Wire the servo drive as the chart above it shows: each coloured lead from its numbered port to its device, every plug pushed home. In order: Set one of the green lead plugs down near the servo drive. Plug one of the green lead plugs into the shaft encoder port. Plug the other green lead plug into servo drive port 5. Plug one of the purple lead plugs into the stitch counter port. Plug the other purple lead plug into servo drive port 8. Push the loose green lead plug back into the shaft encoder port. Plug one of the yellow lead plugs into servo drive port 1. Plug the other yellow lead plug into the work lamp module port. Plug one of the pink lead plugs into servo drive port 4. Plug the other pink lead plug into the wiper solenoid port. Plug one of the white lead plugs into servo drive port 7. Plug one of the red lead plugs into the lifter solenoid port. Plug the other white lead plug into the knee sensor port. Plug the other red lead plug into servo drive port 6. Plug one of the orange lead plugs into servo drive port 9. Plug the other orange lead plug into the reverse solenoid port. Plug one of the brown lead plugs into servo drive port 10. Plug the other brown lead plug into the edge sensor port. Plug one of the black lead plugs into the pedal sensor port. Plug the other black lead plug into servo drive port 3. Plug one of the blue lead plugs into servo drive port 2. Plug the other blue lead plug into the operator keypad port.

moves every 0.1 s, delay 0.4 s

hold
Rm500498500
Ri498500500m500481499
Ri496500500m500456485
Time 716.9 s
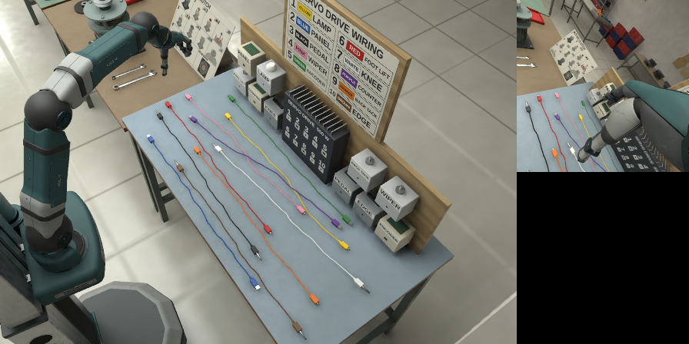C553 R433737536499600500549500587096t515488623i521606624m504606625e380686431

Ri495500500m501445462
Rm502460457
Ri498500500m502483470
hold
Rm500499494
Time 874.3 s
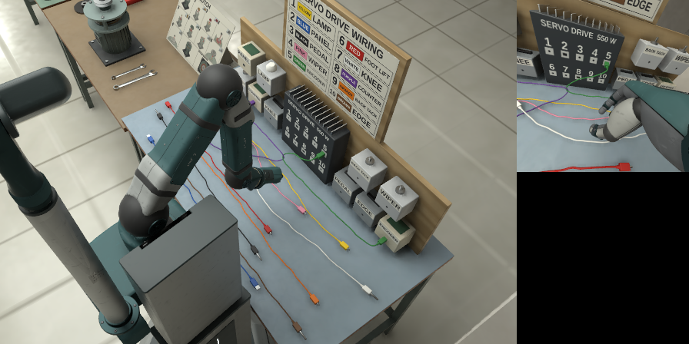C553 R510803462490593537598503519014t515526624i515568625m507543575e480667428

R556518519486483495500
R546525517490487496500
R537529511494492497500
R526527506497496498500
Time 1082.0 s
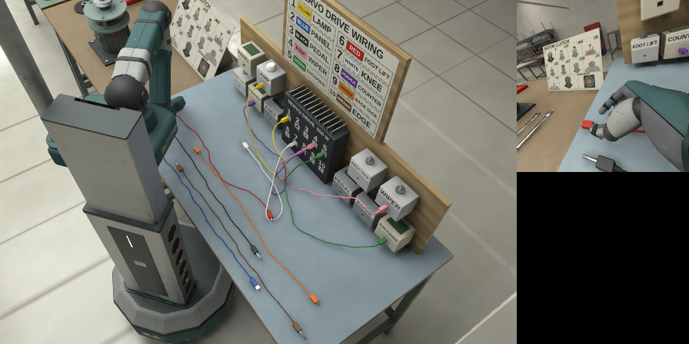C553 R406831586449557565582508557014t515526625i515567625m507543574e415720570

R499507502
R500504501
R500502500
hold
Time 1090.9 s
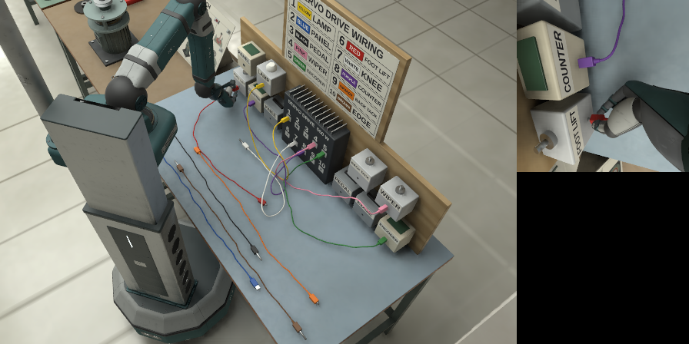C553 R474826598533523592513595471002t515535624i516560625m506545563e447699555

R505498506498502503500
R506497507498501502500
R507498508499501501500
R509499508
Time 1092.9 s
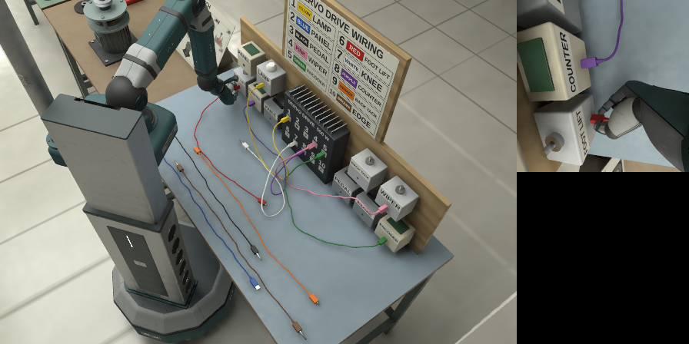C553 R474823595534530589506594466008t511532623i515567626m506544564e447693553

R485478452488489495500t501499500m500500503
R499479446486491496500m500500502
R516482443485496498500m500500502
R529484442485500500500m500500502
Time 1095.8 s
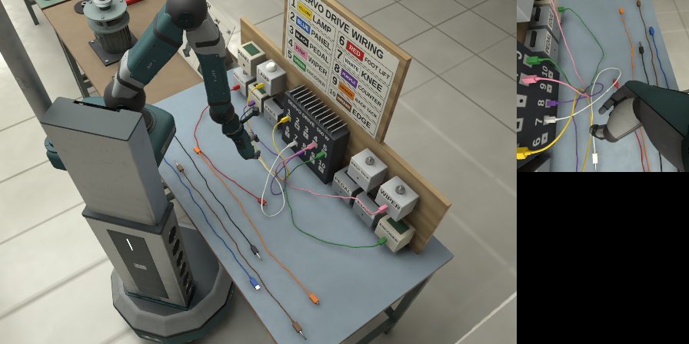C553 R496798499537569563512563424015t515526624i515568625m506544574e454659485

R500500500 B438498557
B434498563
R499500500 B432498565
B432497568
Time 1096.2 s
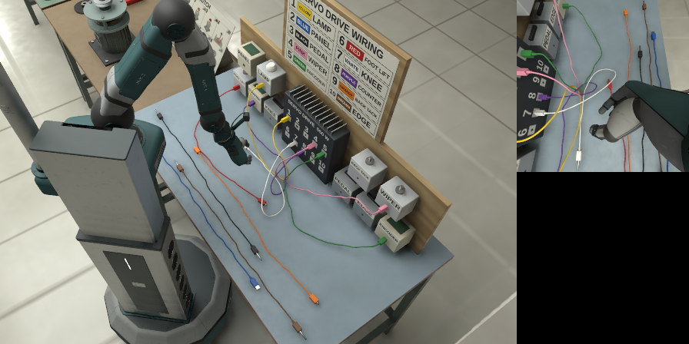C553 R487798491529568567522563426015t515526624i515568625m506544574e447658471

B433497570
B435497567
B438497564
B442498560
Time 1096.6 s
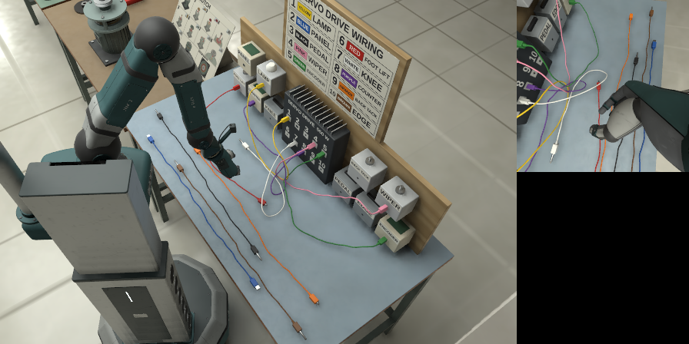C553 R475798477513568572538564433015t515526624i515568625m506544574e440658452

B448498553
B455499548
B463499540
B471499531
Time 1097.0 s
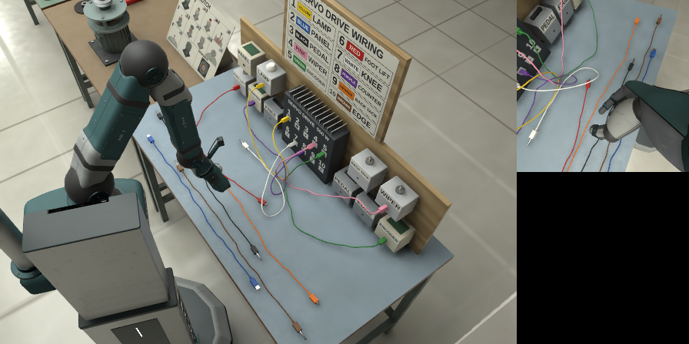C553 R467798464499568573550564441015t515526624i515568625m506544574e438658433

R501500501 B480500521
B490500510
hold
hold
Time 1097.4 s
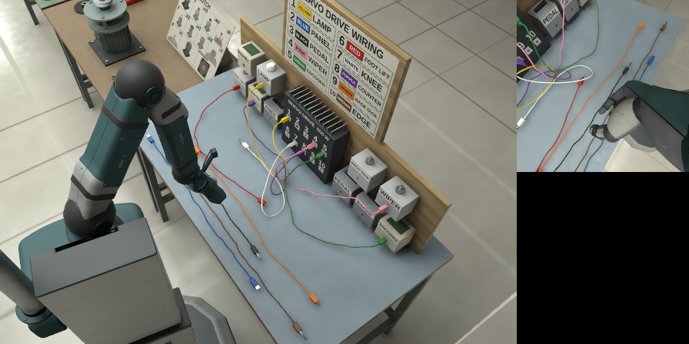C553 R464798457491568573556564447015t515526624i515568625m506544574e438658421

hold
hold
hold
hold
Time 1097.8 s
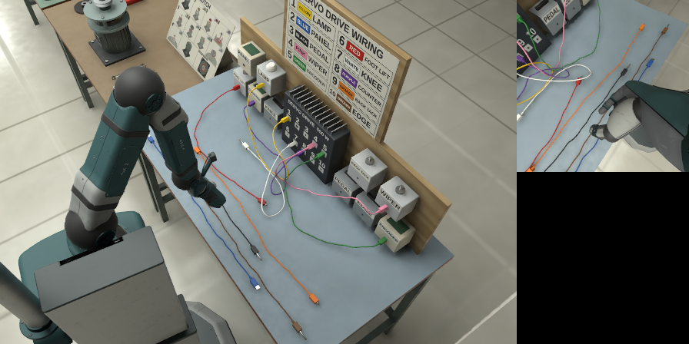C553 R463798455489568572558563449015t515526624i515568625m506544574e439658419

R503504510501495497500
R506509520502489493500
R510515533503484489500
R513519544504479485500
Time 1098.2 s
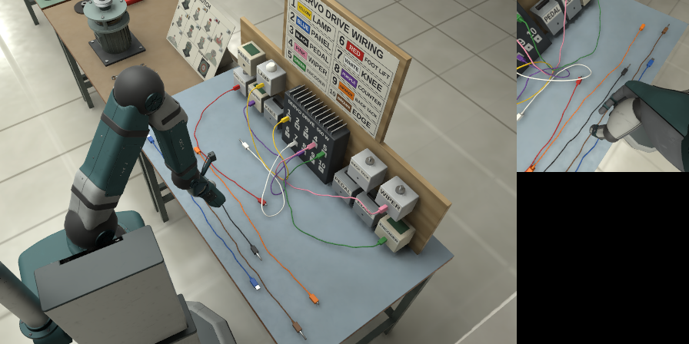C553 R463798455489568572558563449015t515526624i515568625m506544574e438658419

R514522552505476481500
R515524556505475478500
R516524558505475477500
R516524558504477477500
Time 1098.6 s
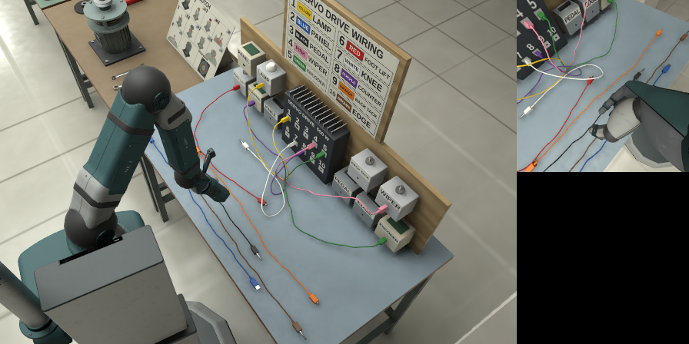C553 R467804468483568571577555467015t515526624i515568625m506544574e443667429

R517525556504481478500
R518525552503485482500
R519523545502490487500
R519520537502495492500
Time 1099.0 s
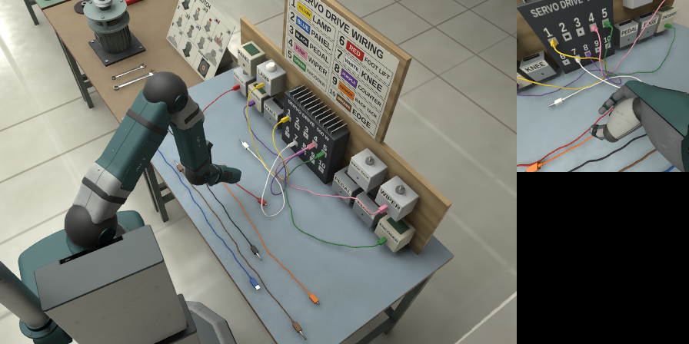C553 R474815493479570568596526502015t515526624i515568625m506544574e447686442

R516516526501498496500
R512511517
R507505508
R503501502
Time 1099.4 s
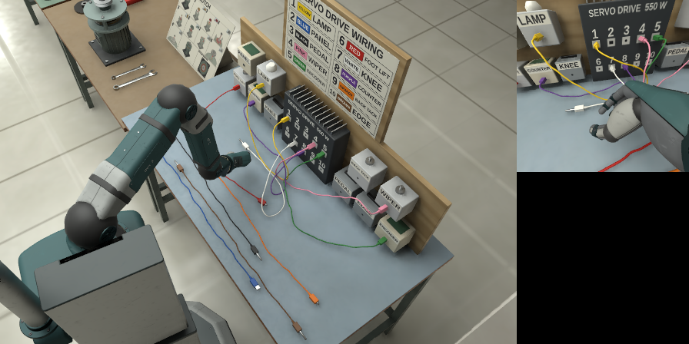C553 R482825513482572567598507519015t515526624i515568625m506544574e449703450

hold
hold
hold
R500500500
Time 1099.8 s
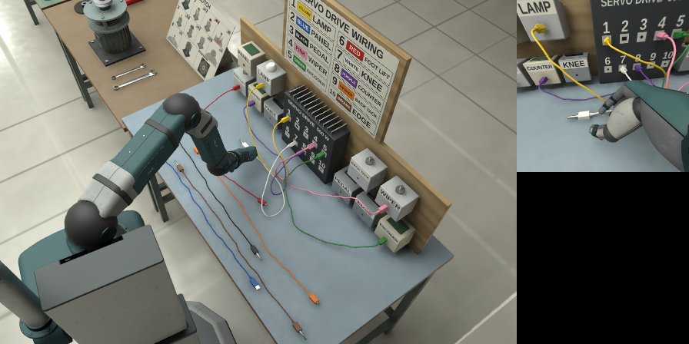C553 R485828518483572567598505520015t515526624i515568625m506544574e450707451

hold
R500500500500500500500
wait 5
R501500500
hold
hold
hold
R501502506
R502504512500499500500
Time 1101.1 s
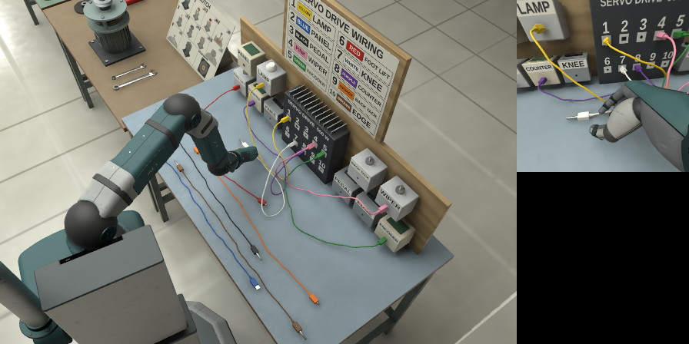C553 R485828518483572567598505519015t515526624i515568625m506544574e450708451

R503506516
R504507519500499500500
R504509518500499500500
R504510516500499500500
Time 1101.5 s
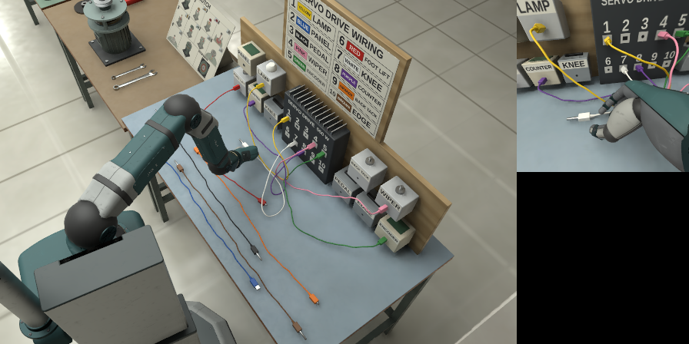C553 R486829521482572567598505520015t515526624i515568625m506544574e450709451

R503509511
R502507506
R501506502
R500504501
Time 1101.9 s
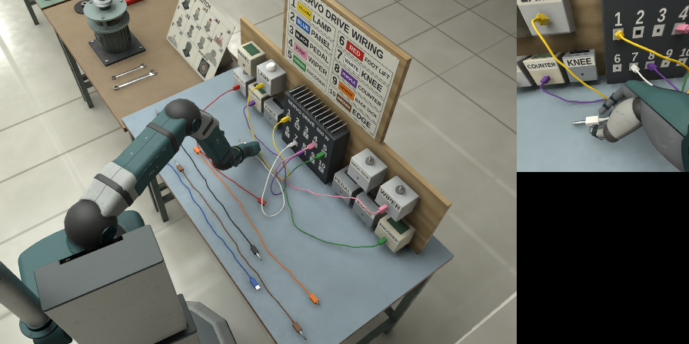C553 R487833528481572567597506522015t515526624i515568625m506544574e449716453

R500502500
hold
hold
R500501499500500500500t501504500i500496500
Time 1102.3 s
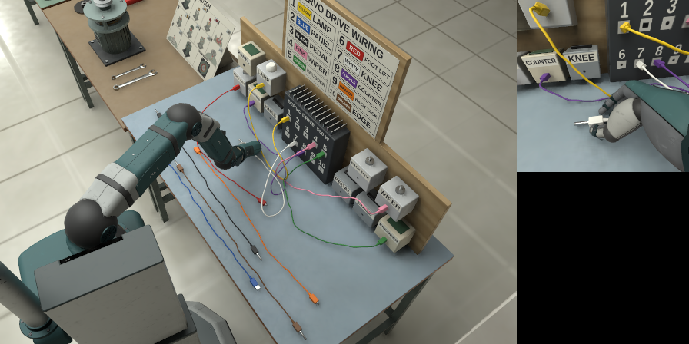C553 R488835530481572567597505522014t515526624i516567625m506544574e449719454

hold
R499501500t500504500i499495500
Rt500504500i500495500
Ri500495500
Rt500504500i501494500
Ri500494498
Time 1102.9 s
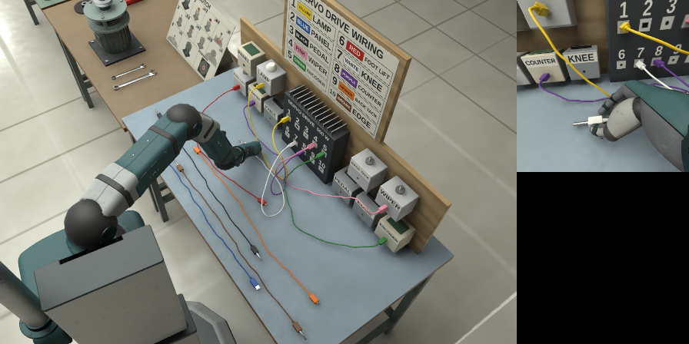C553 R488835530481572567597505522009t515530624i516564625m506544574e449719454

Rt501511497i502488496m500500497
Rt502517495i503482494
Rt501518494i503483494m500500497
R500501500t501514495i502486495m500500497
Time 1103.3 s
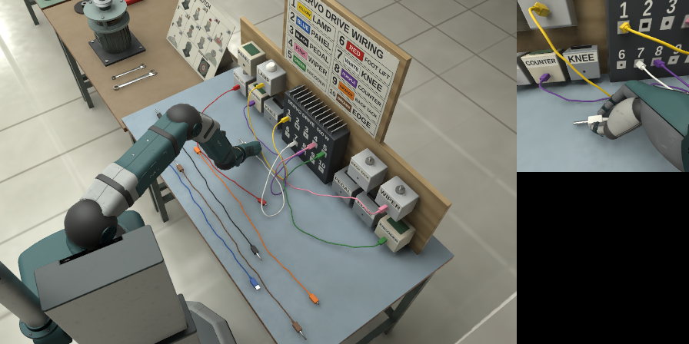C553 R488835530481572567597505522006t515531625i516561626m506544574e449719454

Rt500510497i501491497m500500497
Rt500509498i501492498m500500497
Rt500511497i501490497m500500497
Rt500513496i501489496m500500497
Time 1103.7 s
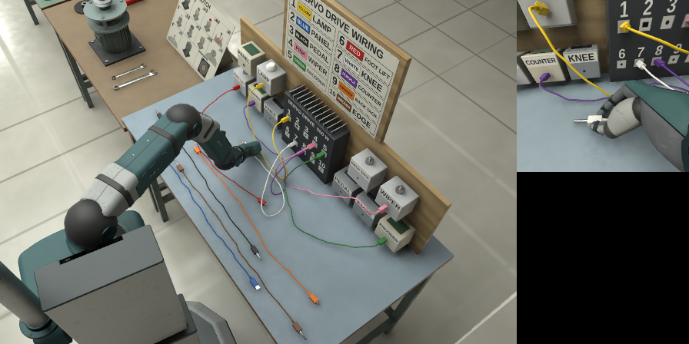C553 R488835530481572567597505522004t516532624i516559625m506544571e449719454

R497495498t501515495i502486495m500500497
R491485495500500501500t501517495i503485495m500500497
R483477491500501504500t501515495i503486495m500500497
R472476485499503509500t501513496i502488496m500501498
R468480484498504512500t501515496i501486495
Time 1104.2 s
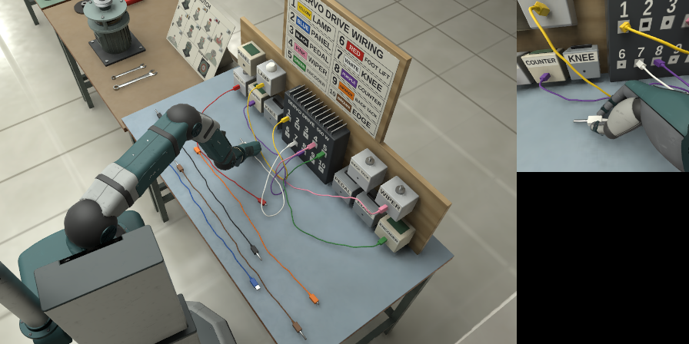C553 R488835530481572567597505522005t516532624i516559625m506544566e449718454

R471486487498504512500t501516495i502484494
R480492492499503508500t501517495
R490497496499502504500
Rt501514496i501486495
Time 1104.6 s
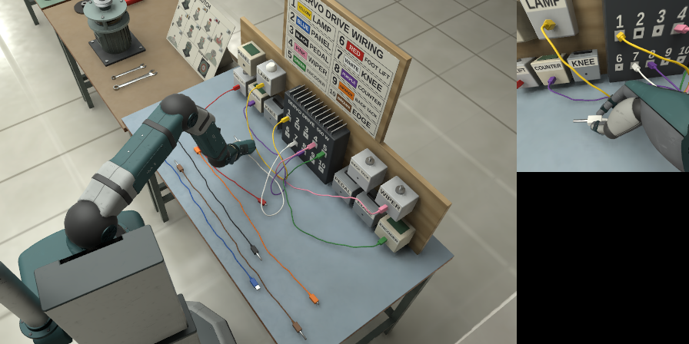C553 R477825524476570567597517518005t516532624i516559626m506545563e445704453

Rt500509497i500490497
Rt500508498i500492498
hold
B501500499
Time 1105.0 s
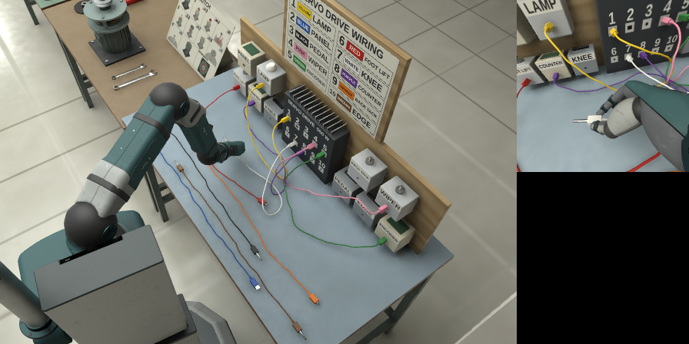C553 R472823521473569567596524514004t516533625i517559626m506545563e443700453

Ri501491497 B508500498
B521500495
R499501502 B536500492
B548499489
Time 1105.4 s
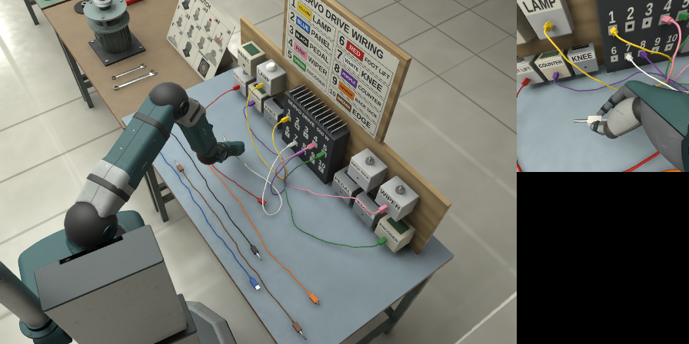C553 R472823521472569567596524514005t516532625i516559626m506545563e443700453

B555499487
B558499487
B556499488
B550499489
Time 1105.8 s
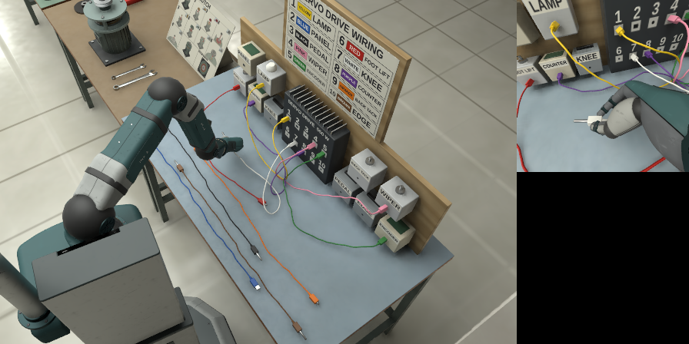C553 R469823530473569568596524513005t515532625i516559626m506545563e439700465

B541500492
B528500495
B512500497
hold
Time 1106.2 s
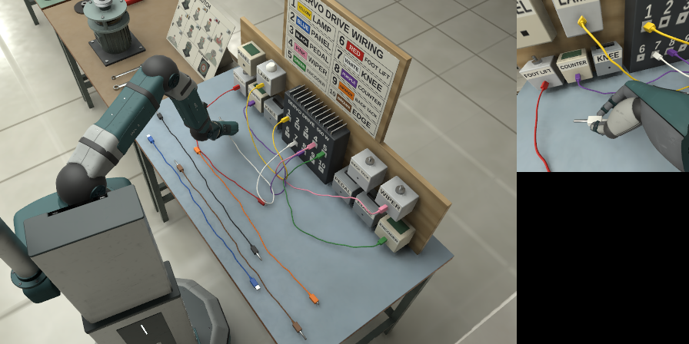C553 R465824552477569568597524509005t515532625i516559626m506545563e432700485

hold
hold
hold
hold
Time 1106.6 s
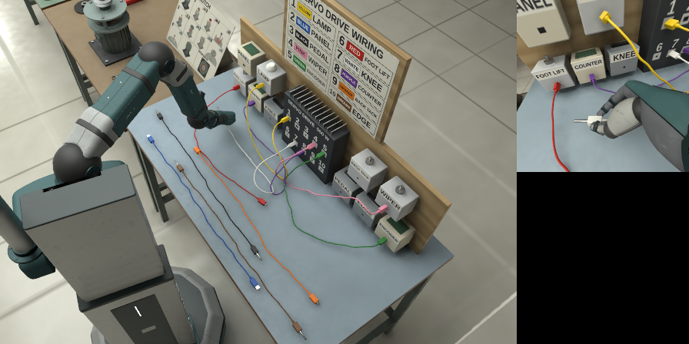C553 R464824558477569569597524508005t515532625i516559626m506545563e430700491

hold
hold
hold
R502500496501505505500
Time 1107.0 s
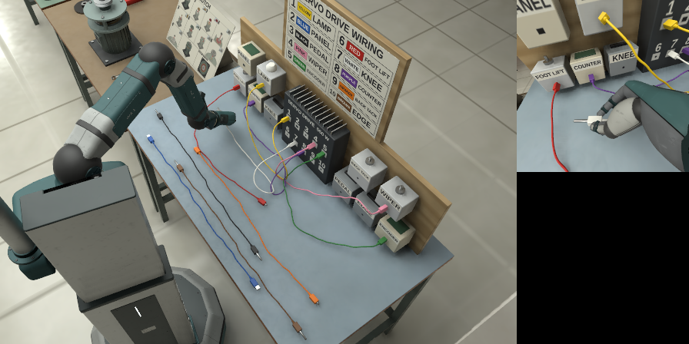C553 R464823558477569569597524508005t515532625i516559626m506545563e430700491

R505501492502511510500
R507501488502517516500
R508501485503523520500
R510501482503526522500
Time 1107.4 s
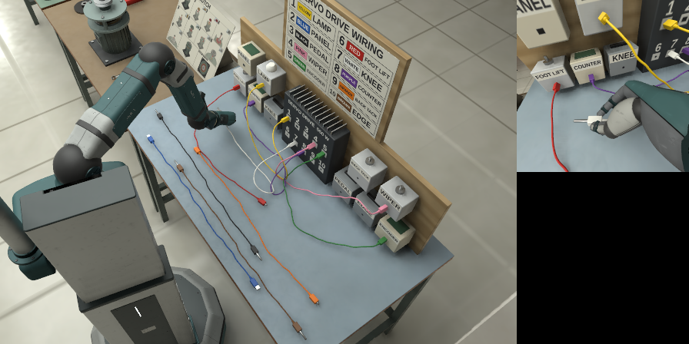C553 R464823558477569569597525507005t515532625i516559626m506545563e431700491

R510502481502528522500t500511497i502491497
R510501482502529522500t500512496i502489496
R511501483502529520500t500514496i502487496
R514501484501528518500t501515495i502486495
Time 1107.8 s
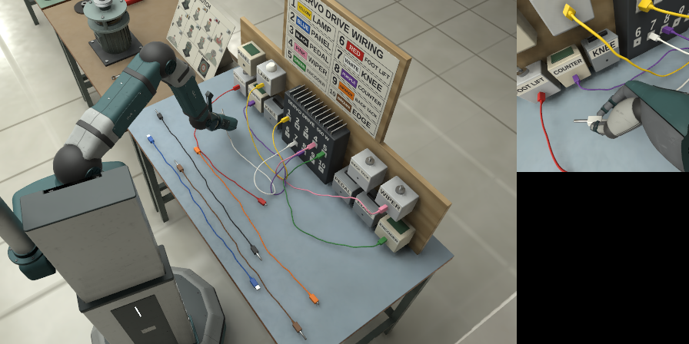C553 R467824552482560578585549482005t515532625i516559626m507545563e432697489

R518501486500527517500t501516495i503484494
R524501489500526515500t501517495
R529502492499525513500
R533502498499519510500
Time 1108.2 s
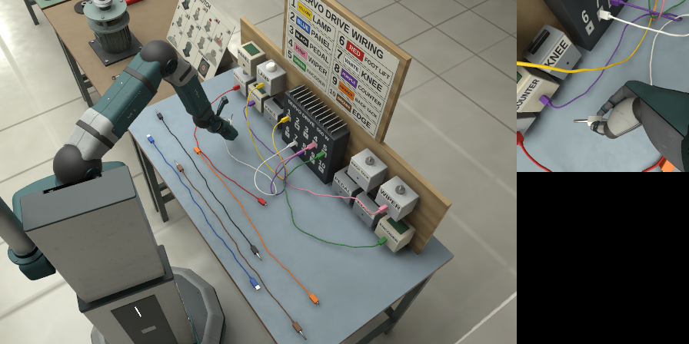C553 R472824545499554584552572454005t515532625i516559626m506545563e434695486

R535501505499514506500
R530501510500508503500
R522501510500503501500
R512500505
